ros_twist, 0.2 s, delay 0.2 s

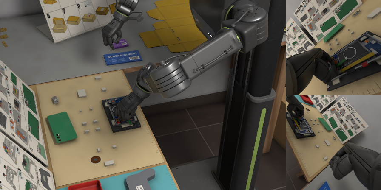R 390 -269 126, 0 0 -100, 93 37 0, 0, tips 18 37 68, 15 40 104, 6 36 63, -9 34 55, -19 33 50. L 431 51 18, 3 1 -100, -98 -17 -3, 0, tips 15 -35 89, 16 -45 92, 5 -36 60, -8 -34 54, -18 -33 48. Base. Camera 749 1248 1084, -24 -75 -61, -95 31 0

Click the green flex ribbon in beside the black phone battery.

right_twist: {linear: {x: 0.000, y: 0.000, z: 0.000}, angular: {x: 0.00, y: 0.00, z: 0.00}}
right_gripper: {position: 0.000}
right_thumb: {thumb_x: 0.000, thumb_y: 0.000, thumb_z: 0.000}
right_index: {index_x: 0.000, index_y: 0.000, index_z: 0.000}
right_middle: {middle_x: 0.000, middle_y: 0.000, middle_z: 0.000}
right_ring: {ring_x: 0.000, ring_y: 0.000, ring_z: 0.000}
right_little: {little_x: 0.000, little_y: 0.000, little_z: 0.000}
left_twist: {linear: {x: 0.001, y: 0.001, z: 0.006}, angular: {x: 0.00, y: 0.00, z: 0.00}}
left_gripper: {position: 0.000}
left_thumb: {thumb_x: 0.000, thumb_y: 0.000, thumb_z: 0.000}
left_index: {index_x: 0.000, index_y: 0.000, index_z: 0.000}
left_middle: {middle_x: 0.000, middle_y: 0.000, middle_z: 0.000}
left_ring: {ring_x: 0.000, ring_y: -0.005, ring_z: -0.004}
left_little: {little_x: 0.000, little_y: 0.000, little_z: 0.000}
cmd_vel: {linear: {x: 0.000, y: 0.000}, angular: {z: 0.00}}
